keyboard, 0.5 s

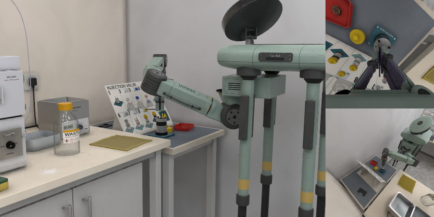R -15 326 1988, 0 100 0, -9 0 -100, 3. Base. Camera 477, 0 16 99, 100 0 0

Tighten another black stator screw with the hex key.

> d2 s12 q58 x2
